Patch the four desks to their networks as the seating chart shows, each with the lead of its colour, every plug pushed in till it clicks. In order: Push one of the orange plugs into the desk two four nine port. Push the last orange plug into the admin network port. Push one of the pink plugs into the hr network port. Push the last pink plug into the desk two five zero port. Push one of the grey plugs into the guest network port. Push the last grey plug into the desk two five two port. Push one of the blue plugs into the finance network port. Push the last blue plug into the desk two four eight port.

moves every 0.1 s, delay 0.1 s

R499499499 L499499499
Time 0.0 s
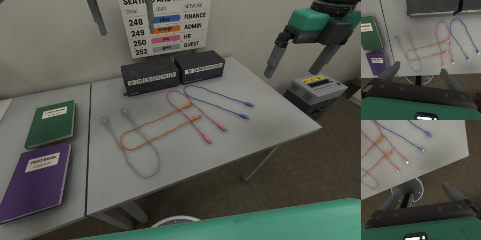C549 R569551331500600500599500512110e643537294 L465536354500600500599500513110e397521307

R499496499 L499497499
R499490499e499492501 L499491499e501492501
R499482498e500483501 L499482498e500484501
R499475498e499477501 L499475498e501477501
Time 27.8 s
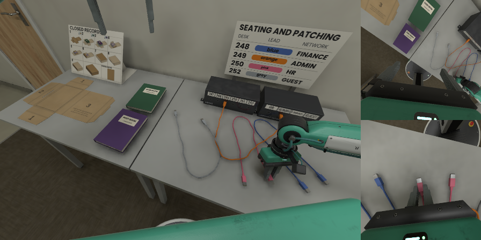C549 R585638303503597474401500488013e657560268 L465536354500600500599500513110e397521307

R512482528500466500500
R512492529500460499500
R512498529500458499500
R512500529501457500500
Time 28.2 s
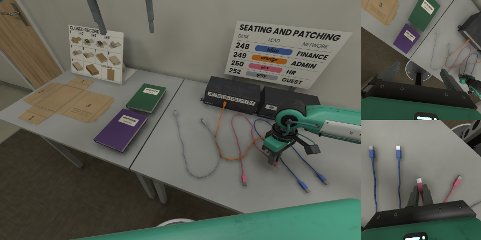C549 R589633314514597478417500445013e656559273 L465536354500600500599500513110e397521307

R512500529501458500500e495498513
R512499529501458500500e496496510
R510499529501457500500
R510499529501457500500
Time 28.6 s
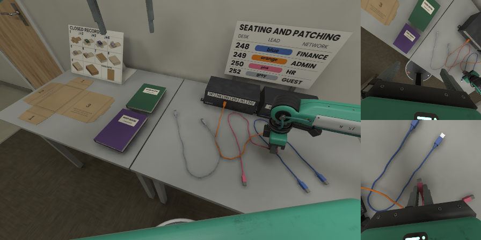C549 R595633326524597490464500407013e654558278 L465536354500600500599500513110e397521307

R510499529501457500500
R509499530501458500500
R509499530501458500500
R508499530500457500500
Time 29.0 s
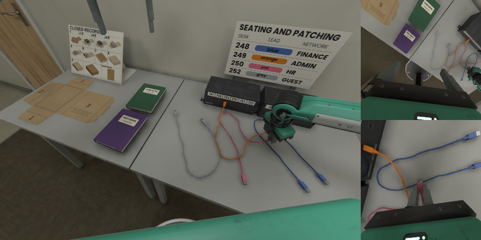C549 R600633341524597508532500405013e654558277 L465536354500600500599500513110e397521307

R508499529500457500500e502498497
R508499529501457500500e502497497
R508500531501457500500e501497498
R509501532501460500500
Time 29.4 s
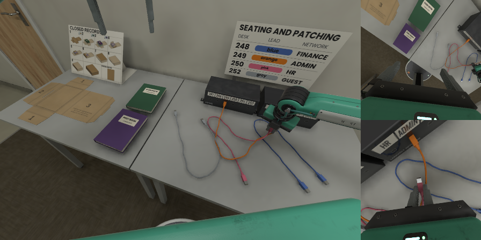C549 R603634352516597519577500436013e655558276 L465536354500600500599500513110e397521307

R509502531501473500500
R509503528501487500500
R507502522
R505500514
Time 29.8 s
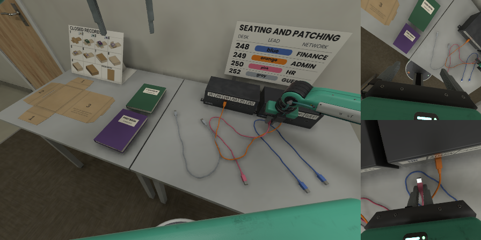C549 R607636366509597524594500465013e653558279 L465536354500600500599500513110e397521307

R503499508
R502499505
R500499503
hold
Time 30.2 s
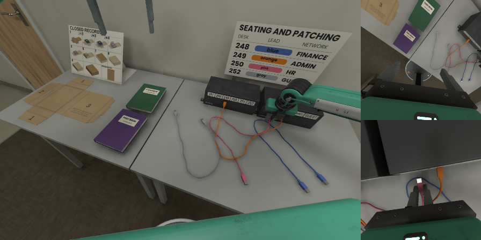C549 R608636369509597524594500465013e653558280 L465536354500600500599500513110e397521307

hold
R500498499
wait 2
R499498501
R499497503500500499500
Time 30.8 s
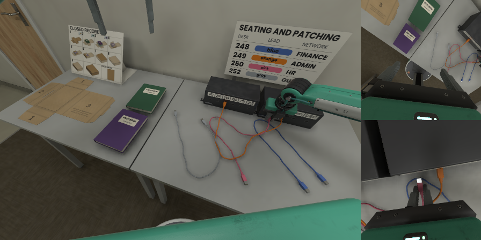C549 R609636369509597524594500465013e653558280 L465536354500600500599500513110e397521307

R501498506
R503498508
R503499508
R502499507
